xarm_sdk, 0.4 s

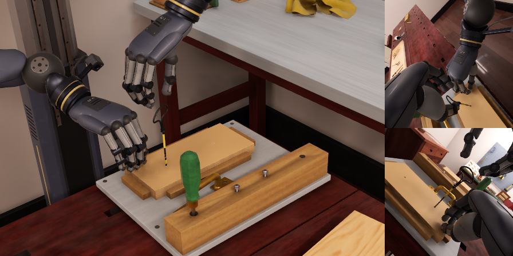R 432 -91 38, 36 14 -92, 86 32 39, 1, tips 15 39 124, 21 56 125, 4 56 125, -12 57 121, -28 58 110. L 447 -47 160, 0 1 -100, 12 99 1, 29, tips 15 -25 124, 21 -68 125, 4 -69 125, -13 -69 122, -28 -71 109. Base. Camera 1218 -511 617, -71 49 -51, 60 80 -6
right.set_servo_cartesian([432.2, -91.3, 37.6, 157.2, -0.2, 110.3])
right.set_gripper_position(9)
right.move_thumb(15.0, 39.5, 124.2)
right.move_index(21.4, 55.6, 125.0)
right.move_middle(4.0, 55.5, 125.1)
right.move_ring(-12.0, 56.5, 121.1)
right.move_little(-27.8, 57.6, 109.6)
left.set_servo_cartesian([447.0, -47.5, 160.2, 179.6, 0.1, 173.3])
left.set_gripper_position(255)
left.move_thumb(15.0, -24.8, 124.2)
left.move_index(21.1, -68.5, 125.4)
left.move_middle(4.2, -68.8, 125.0)
left.move_ring(-12.9, -69.1, 121.7)
left.move_little(-27.6, -71.3, 109.4)
base.move(0.0, 0.0, 0.0)

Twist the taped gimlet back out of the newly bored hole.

right.set_servo_cartesian([431.0, -93.3, 29.4, 157.8, 0.0, 110.2])
right.set_gripper_position(159)
right.move_thumb(13.8, 22.3, 127.4)
left.set_servo_cartesian([455.2, -36.7, 159.4, 179.9, 0.0, 124.9])
left.set_gripper_position(257)
left.move_thumb(14.3, -25.5, 124.2)
left.move_index(21.5, -68.8, 125.3)
left.move_middle(4.2, -68.9, 125.0)
left.move_ring(-13.0, -69.1, 121.7)
left.move_little(-27.5, -71.5, 109.4)
